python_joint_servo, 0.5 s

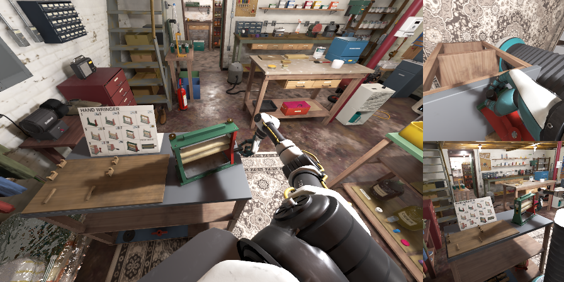R joints 20 53 64 80 -95 147, 429 -524 46, 66 51 -55, -69 14 -71, 20, tips 19 30 124, 24 64 125, 7 65 124, -10 43 56, -22 42 51. Torso joints 346. Base. Head -35 43. Camera 76 -53 674, 57 -41 -71, -57 -82 2
arm.servo_j([0.342, 0.924, 1.125, 1.389, -1.655, 2.561])
arm.gripper.move(0.020)
arm.move_thumb(0.019, 0.030, 0.124)
arm.move_index(0.024, 0.064, 0.125)
arm.move_middle(0.007, 0.065, 0.124)
arm.move_ring(-0.010, 0.043, 0.056)
arm.move_little(-0.022, 0.042, 0.051)
torso.move(0.346)
base.move(0.000, 0.000, 0.000)
head.move(-0.607, 0.758)

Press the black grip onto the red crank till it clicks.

arm.servo_j([0.426, 0.914, 0.990, 1.340, -1.689, 2.469])
arm.gripper.move(0.005)
arm.move_thumb(0.023, 0.066, 0.106)
arm.move_index(0.021, 0.044, 0.118)
arm.move_middle(0.005, 0.046, 0.116)
arm.move_little(-0.021, 0.041, 0.052)
head.move(-0.606, 0.759)
